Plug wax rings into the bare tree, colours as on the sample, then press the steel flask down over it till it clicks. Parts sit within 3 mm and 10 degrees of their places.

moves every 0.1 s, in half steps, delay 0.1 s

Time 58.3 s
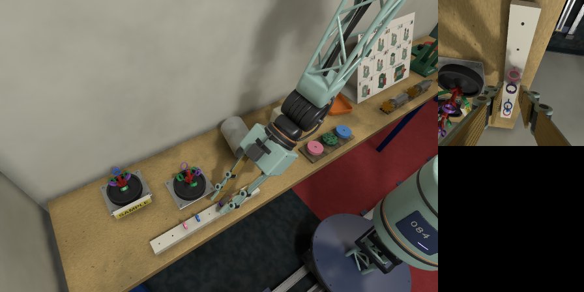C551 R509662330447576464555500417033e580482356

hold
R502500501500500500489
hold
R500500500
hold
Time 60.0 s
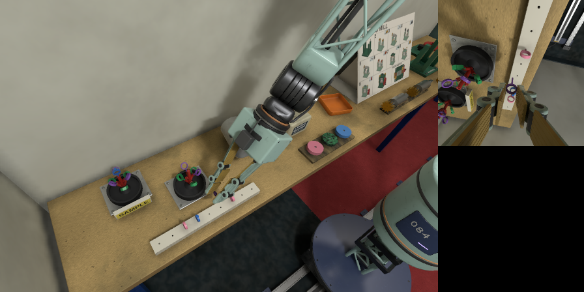C551 R504649331456584469562504422022e592471350

R477490503513490494500
R479490504511492493500
R479490504511492493500
R476492505512492491500
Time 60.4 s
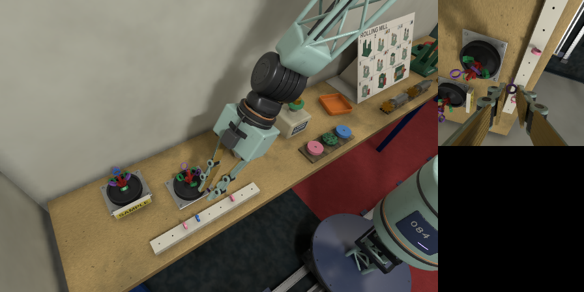C551 R499647332463589474568506427022e592471347

R477492503512492491500
R476490505512490491500
R476490505512490491500
R471490506514488487500
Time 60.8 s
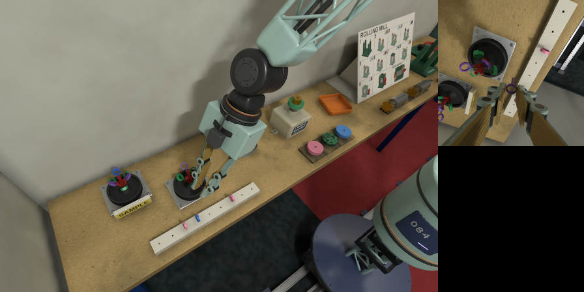C551 R494645333471593479573507432022e590472344

R465488508516486484500
R460484509517482482500
R455484511519478479500
R449488512523476476500
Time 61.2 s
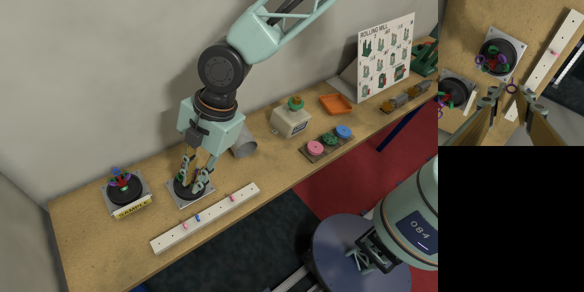C551 R487642334483598486580506441022e585476341

R455506518520480477500
R469526517515486483500
R487540518508492491500
R498538511
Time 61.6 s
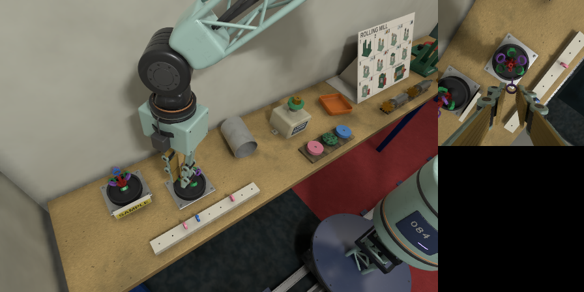C551 R478642338500600497588498453022e573487337

R504522505
R503508502
R502500501501500503500
R500500500
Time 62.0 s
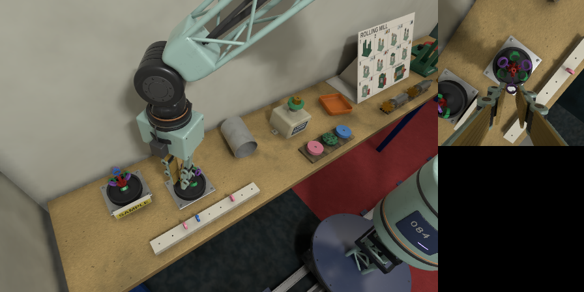C551 R478647339502600499589498454022e570491338

hold
hold
hold
R499500502
R501500503
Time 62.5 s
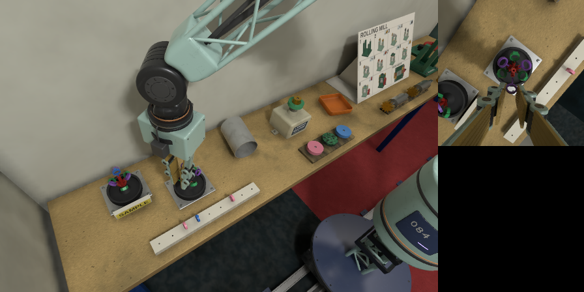C551 R478647339501600499589499455022e571490337

R503506506
R506512510
R505514512
R506512510
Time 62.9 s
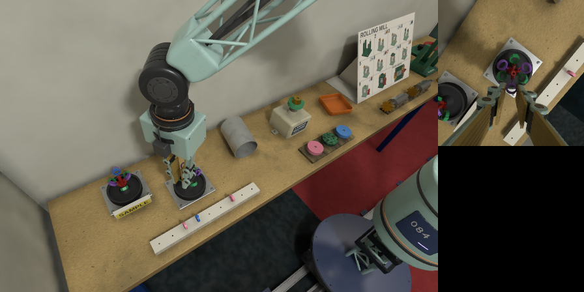C551 R479649341501600499589499455022e570491338

R503508506
hold
hold
hold
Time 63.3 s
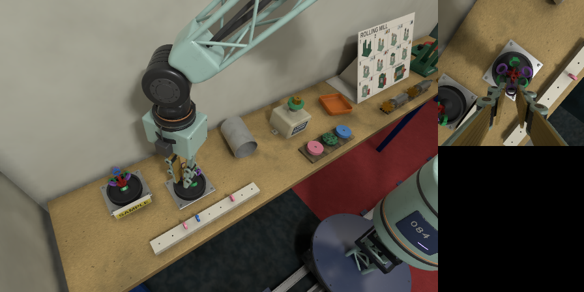C551 R479651342501600499589499454022e570491339

R501500498500500500511
hold
hold
hold
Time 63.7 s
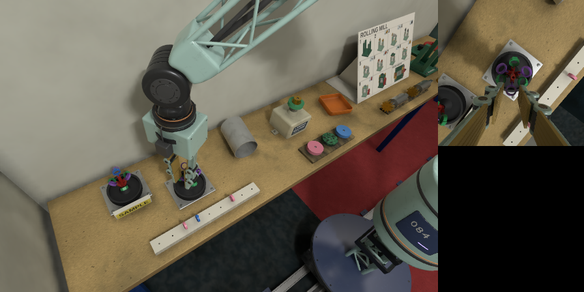C551 R480650342501600499589499454033e570491339

R498498499
R498488499
R499480497
R498470496
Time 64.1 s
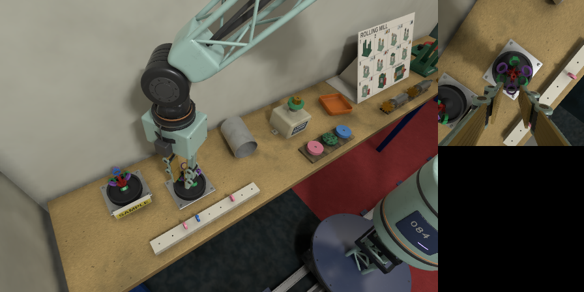C551 R479649342501600499589499454033e570491339

R497466494
R502460489498502503500
R507458483495508509500
R521470475484516519500
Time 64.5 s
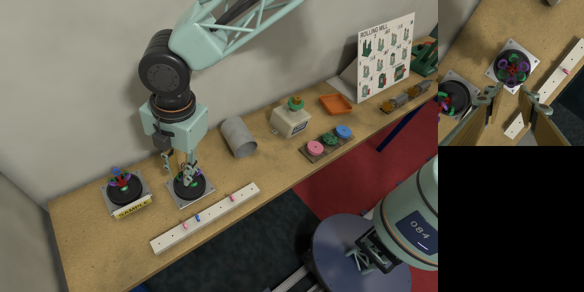C551 R479642340499600498589500454033e574487338

R534492469478524526500
R537506473477526528500
R531508474476522525500
R525512480479518520500
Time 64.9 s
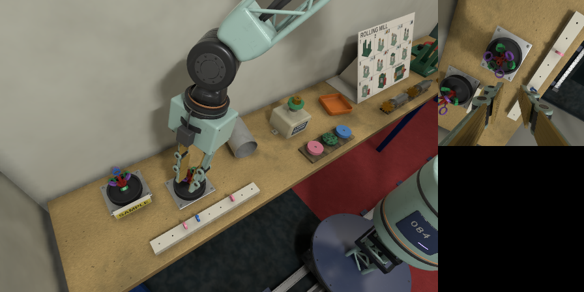C551 R485640335483598488581507441033e585476340

R524512486482516515500
R520510486483512513500
R517510487485510510500
R516510488486510508500
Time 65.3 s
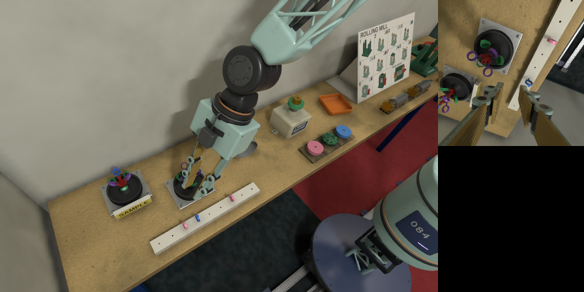C551 R489642331468592479572509431033e590472342

R514512487486510508500
R513512489488508509500
R513512489488508509500
R513512489488508509500
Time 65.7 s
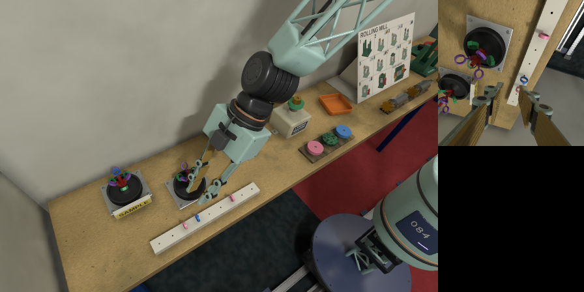C551 R493644328460587473566507425033e591471344

R514514487485508510500
R516516484484508512500
R513524482482510511500
R506538478482510511500
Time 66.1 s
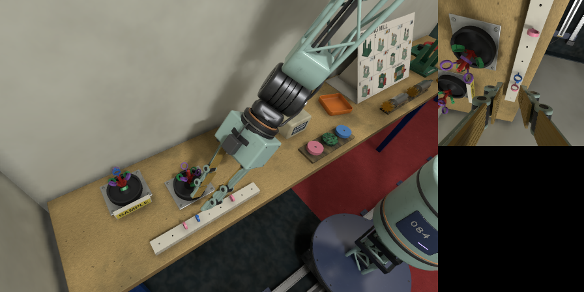C551 R496648325451581467560504420033e590473346

R497548477485510510500
R488552481492506507500
R483546485
R482542487497500501500
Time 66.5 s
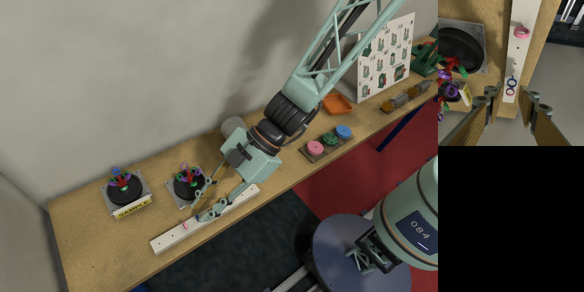C551 R496656321445575464556501417033e581481347

R485532489
R491514495
hold
hold
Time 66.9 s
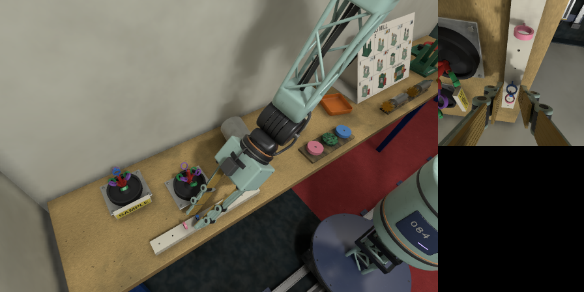C551 R493663319445575463556500417033e575487347

hold
R501502498500500500488
hold
hold
hold
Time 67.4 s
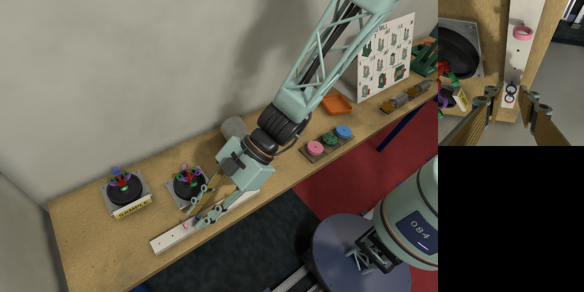C551 R493663319445575463556500417028e575487347

R500494500
R499486502
R500474500
R500466500
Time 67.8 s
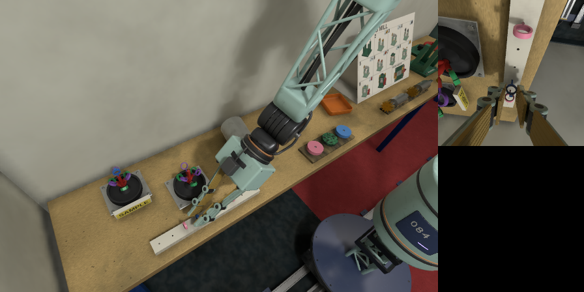C551 R493661319445575463556500417021e575486347

R500460500504496500500
R498456503516484505500
R497460505533466507500
R497470510553442512500
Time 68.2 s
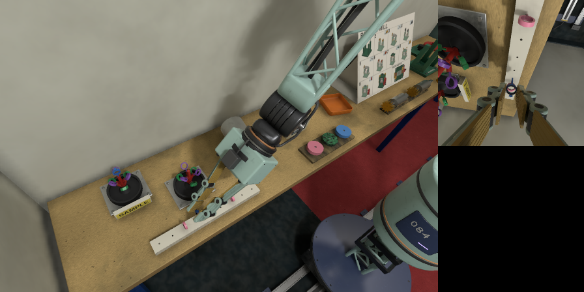C551 R493653320446576464559504420021e582479345

R496480514567426516500
R496486519568422514500
R497488517561428510500
R495490516552438507500
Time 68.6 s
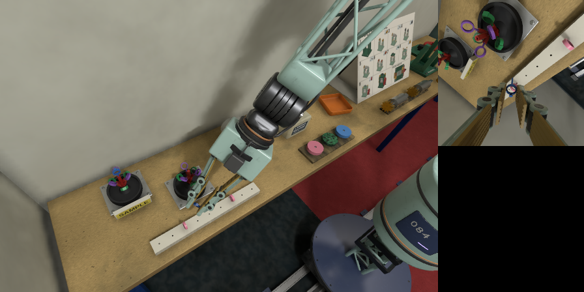C551 R492649322453584473586537465021e588474341

R497492512542448504500
R498494511534456501500
R499496509530460501500
R499496509527462502500
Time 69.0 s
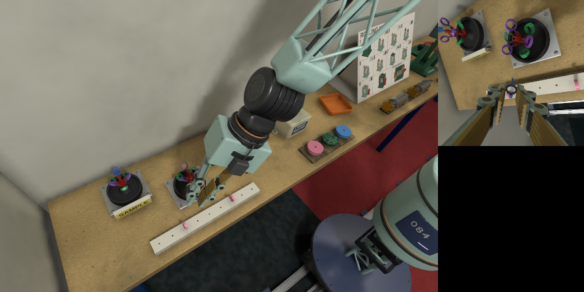C551 R491647325459589482589544515021e590472338

R499498509525464501500
R499496509525466501500
R499496509525466501500
R501496510523466500500
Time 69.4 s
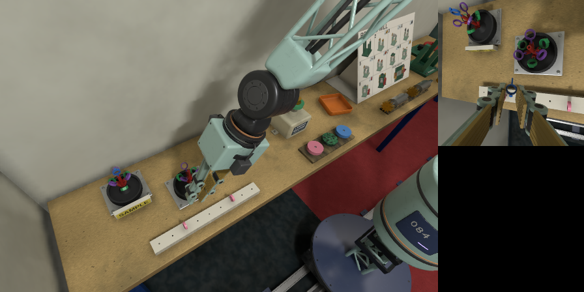C551 R491646327462592488580539545021e591471336

R501496510523466500500
R501496510525462501500
R501494510526460499500
R498494515529456498500
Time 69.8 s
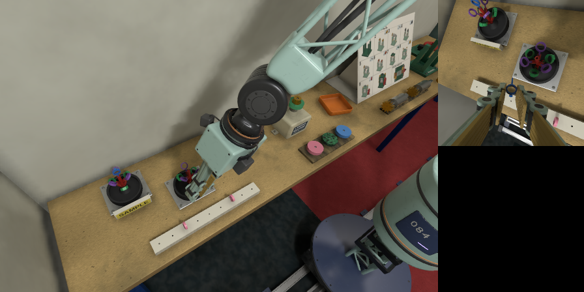C551 R491644329464593494564530570021e591470334

R497494517533452496500
R497492517538440494500
R495490520543430493500
R495486525550418490500
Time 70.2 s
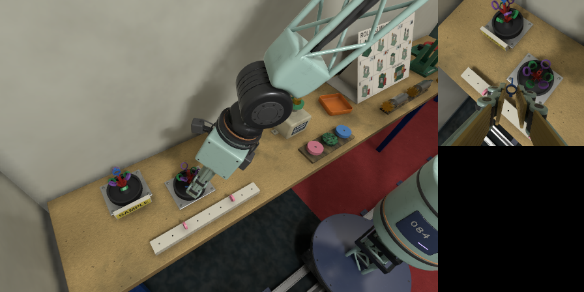C551 R491643332467594502534510593021e592470332

R494484526555410488500
R491482527558406483500
R491482527560404480500
R489482526560404477500
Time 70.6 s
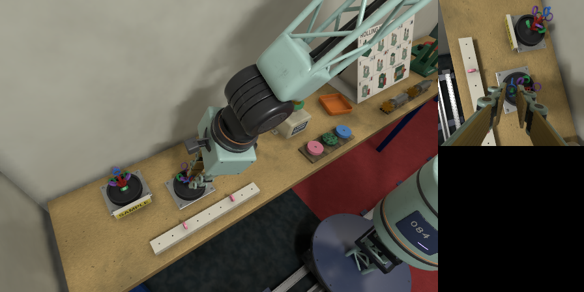C551 R489640337468593516471474592021e592470328

R489482526561406475500
R489480523563408472500
R490482522565410468500
R490484522565412464500
